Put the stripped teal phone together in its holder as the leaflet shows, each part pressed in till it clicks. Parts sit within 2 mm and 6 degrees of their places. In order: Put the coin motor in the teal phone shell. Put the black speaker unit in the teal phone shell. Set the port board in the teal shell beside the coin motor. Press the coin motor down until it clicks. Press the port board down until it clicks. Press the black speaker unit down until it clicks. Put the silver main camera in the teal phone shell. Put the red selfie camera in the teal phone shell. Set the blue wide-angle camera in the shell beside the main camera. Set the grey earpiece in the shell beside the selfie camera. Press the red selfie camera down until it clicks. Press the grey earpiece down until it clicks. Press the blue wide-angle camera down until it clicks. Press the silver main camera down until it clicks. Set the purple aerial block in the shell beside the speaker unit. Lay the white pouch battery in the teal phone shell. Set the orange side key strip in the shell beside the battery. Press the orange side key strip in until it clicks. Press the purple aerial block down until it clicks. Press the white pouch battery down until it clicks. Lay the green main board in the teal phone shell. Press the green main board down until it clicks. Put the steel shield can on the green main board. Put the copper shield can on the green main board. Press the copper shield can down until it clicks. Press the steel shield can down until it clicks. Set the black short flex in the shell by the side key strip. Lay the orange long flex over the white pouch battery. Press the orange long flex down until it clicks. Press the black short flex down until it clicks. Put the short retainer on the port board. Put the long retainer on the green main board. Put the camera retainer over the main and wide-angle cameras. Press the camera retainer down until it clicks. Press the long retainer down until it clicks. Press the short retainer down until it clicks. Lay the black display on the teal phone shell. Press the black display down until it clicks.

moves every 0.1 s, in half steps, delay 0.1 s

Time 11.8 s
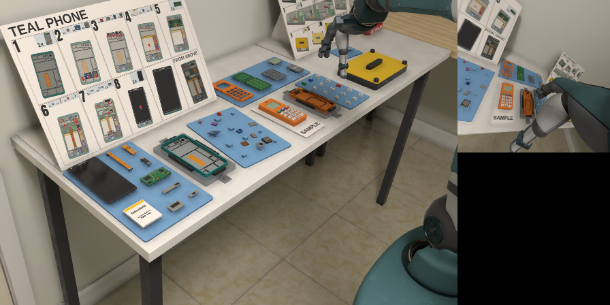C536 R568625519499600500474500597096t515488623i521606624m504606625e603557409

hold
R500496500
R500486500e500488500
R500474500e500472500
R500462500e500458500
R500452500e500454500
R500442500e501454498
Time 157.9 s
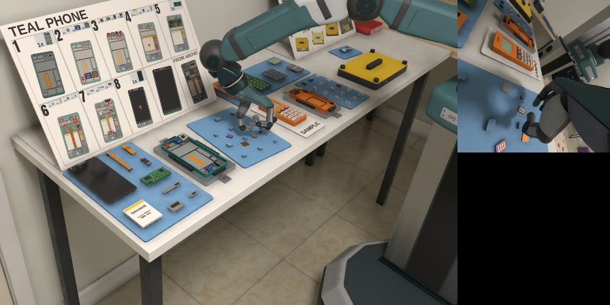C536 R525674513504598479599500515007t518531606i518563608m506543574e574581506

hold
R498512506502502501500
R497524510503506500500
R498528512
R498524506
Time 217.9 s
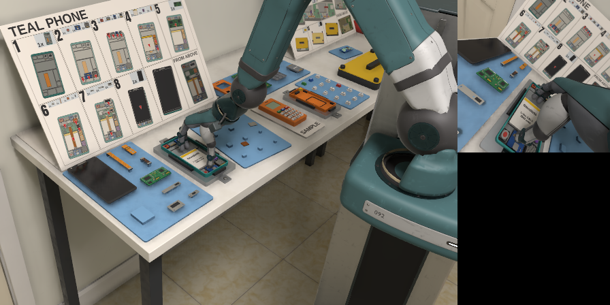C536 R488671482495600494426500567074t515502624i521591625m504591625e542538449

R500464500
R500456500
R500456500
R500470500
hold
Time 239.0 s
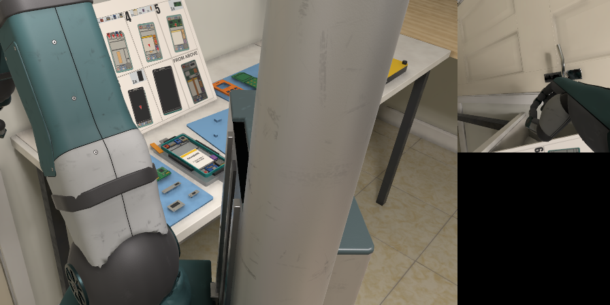C536 R389641446515586548404500529000t517539606i519551607m507544568e448529369

hold
R514506509500504500500
R530512520500508500500t500497501i500504500m500500501
R550520533500512500500t498487503i498516502m500499503
R567524545500516500500t497479502i497522501m500499504
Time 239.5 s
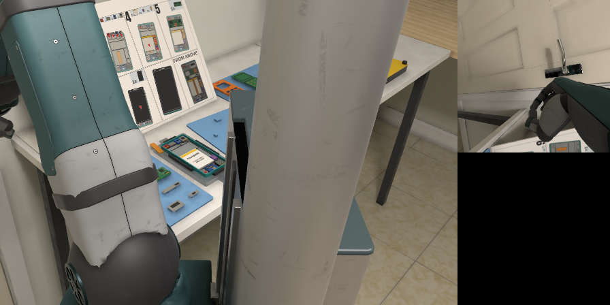C536 R393642449516586548405500533000t517538606i519553607m507544569e448529370

R579530552500518500500t498481501i497523500m500499504
R586532555500520500500t500487500m500501504
R590532558500522500500t500494499
R591532559500522500500
R590534561501520498500t501499500
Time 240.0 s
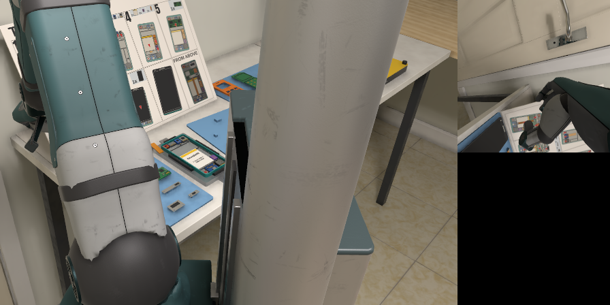C536 R414650462524587544413500549030t515516608i516579608m507544574e452533378

R591534559501520498500
R591534559501520498500
R591532559500520500500
R591532559500520500500
R591532559500520500500
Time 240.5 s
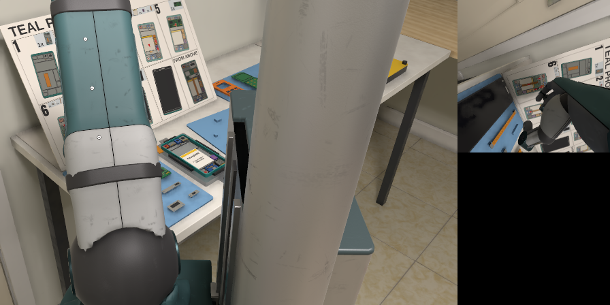C536 R436659476532587539423500564031t516515608i516579608m507544575e458539390

R592534558501520498500
R591534556501518498500
R583530553501516498500
R571528546502514501500
R553526533502510501500
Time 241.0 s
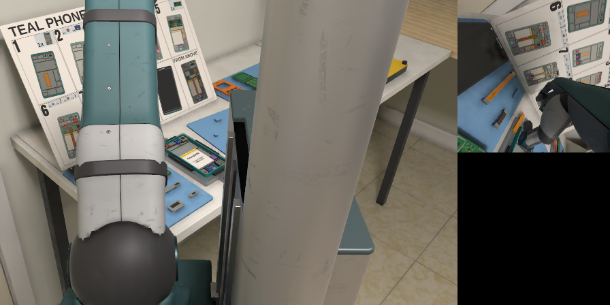C536 R458667490538586533434501575031t516515608i516579608m507544575e466548400

R535524521501506498500
R515514510
hold
hold
hold
hold
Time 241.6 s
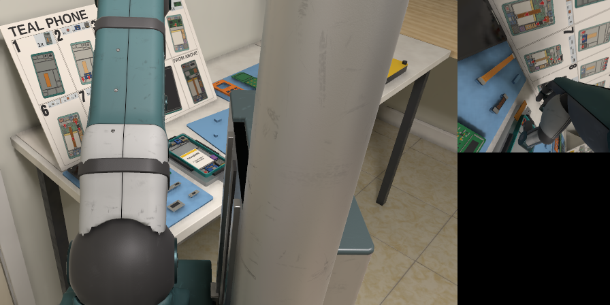C536 R464671494539586532437500577031t516515608i516579608m507544575e469553405

R500512497
R498524496
R498526496
R497520497
R498514499
R498512499
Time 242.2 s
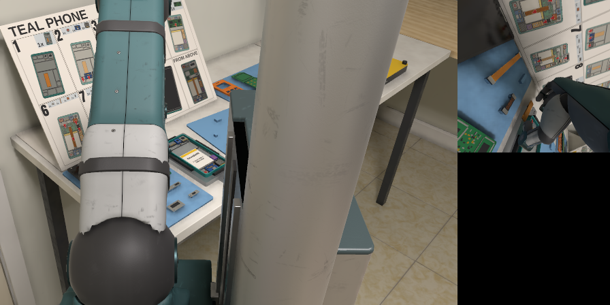C536 R464676493539586532437500577031t516515608i516579608m507544575e469556406

hold
R500502500500500500500
hold
Rt500504499i501495500
hold
hold
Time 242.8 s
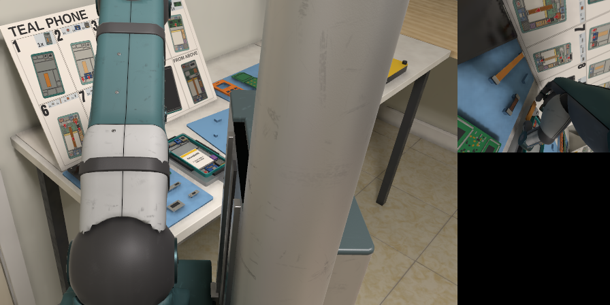C536 R463677493539586532436500577030t516516608i516578608m507544575e469557407

Rt500505499i500495499
Ri500495499
Ri500495500
Rt500500499i500498499m500500499
Rt500502499i500496498m500500497
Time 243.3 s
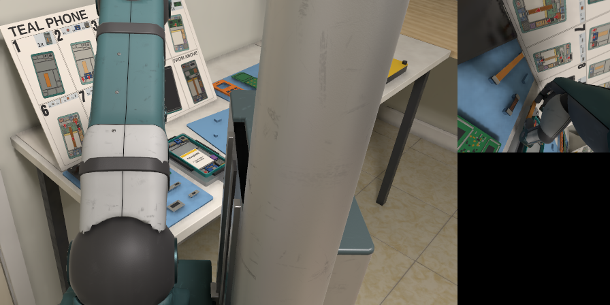C536 R463677493539586532436500577024t516520607i516573608m507544575e468557407

R500498500
R500494500t501504499i501496499m500500497
R500488500m500500497
R500482500
R500472500t500503499m500500497
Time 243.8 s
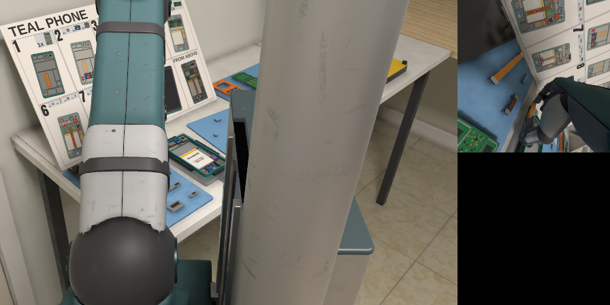C536 R463676493539586532436500577024t517520607i517573608m507544571e469556407

R500460500
R501454498m500500497
R500454500
R500464500m500500497
R500482500
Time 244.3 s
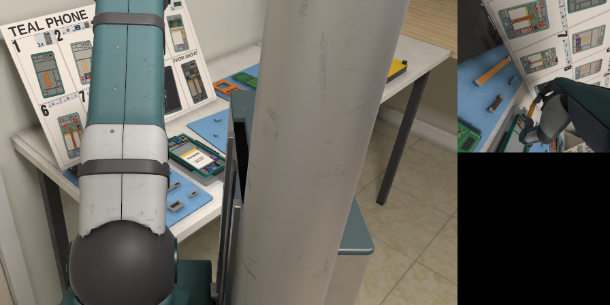C536 R463666493539586532436500577024t517520607i517573608m507544567e469550402

hold
hold
B499500500
B494500500
B483500500
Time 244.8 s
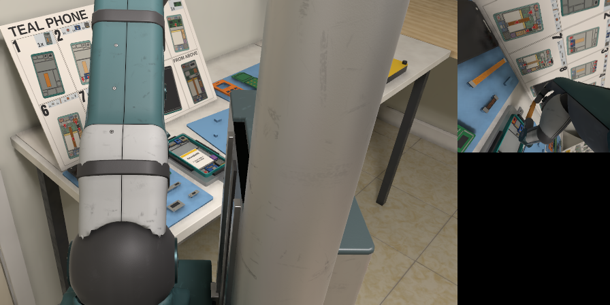C536 R463664493539586532436500577024t517520607i517573608m507544565e469548401

B469500497
B456501489
B446502486
B439502488
B435502491
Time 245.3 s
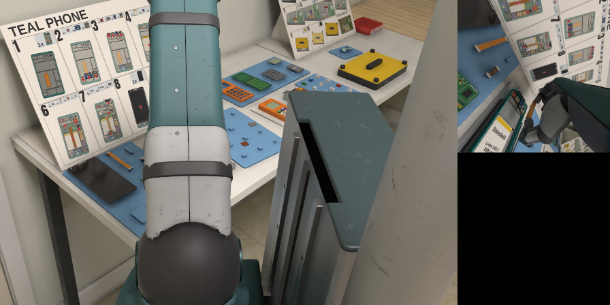C536 R481664494539586533435500576024t517520607i517573608m507544565e485548402

B432503492
B433503493
B437503496
B444503499
B454503500
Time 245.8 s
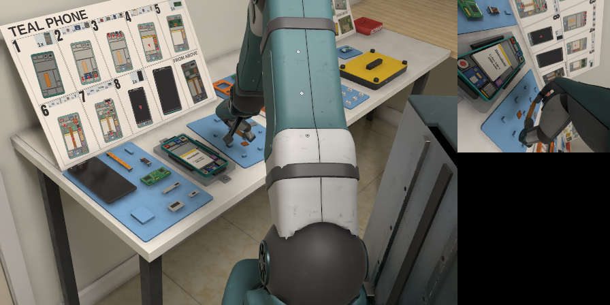C536 R517664497539586532437500577024t517520607i517573608m507544565e519548404

B465502502
B478502504
B491502504
hold
hold
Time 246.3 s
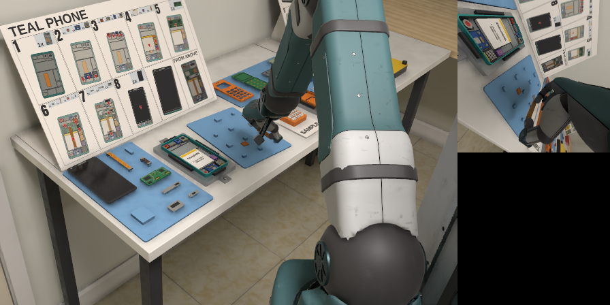C536 R529664497539586532436500577024t517520607i517573608m507544565e535548405

hold
R503498500 B500500500
R498488499502504504500
R498476499502510510500
R500478500503518518500
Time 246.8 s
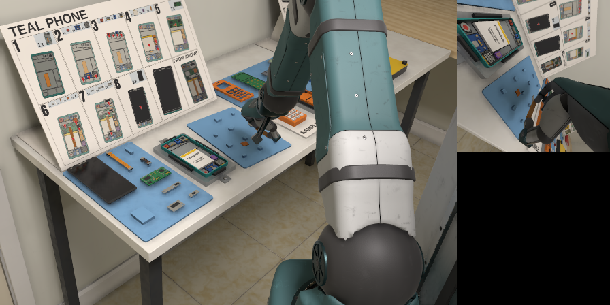C536 R529663497538587532438498578024t517520607i517573608m507544565e535548405

R500488500505524525500
R500496500506526528500
R501498498506524528500
R503498497507524529500
R501498498507524529500
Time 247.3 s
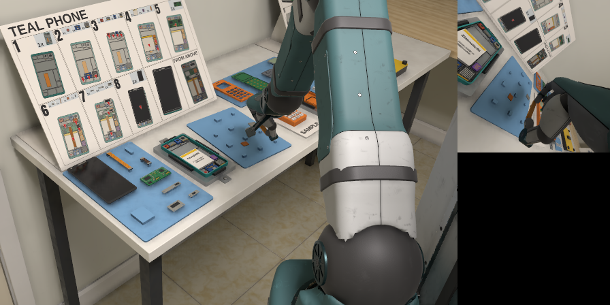C536 R528660497524592530457483589024t517520607i517573608m507544565e536546403

R501500498507524529500
R500500497507524529500
R501500496507522529500
R503500497509522530500
R503500497507522532500
